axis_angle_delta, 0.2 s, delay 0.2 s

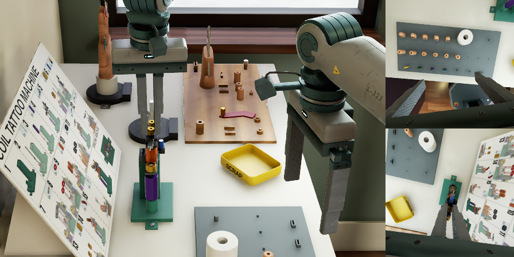R 719 -88 172, 0 0 -100, 99 -16 0, 12. L 528 196 178, 0 0 -100, 0 -100 0, 128. Base. Camera 914 925 767, -23 -83 -50, -97 25 1

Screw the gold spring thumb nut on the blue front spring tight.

right position: 0.0 0.0 0.0; rotation: 0.00 -0.01 -1.00 38.9; gripper: 0.9
left position: 0.0 0.0 0.0
base: 0.0 0.0 0.0
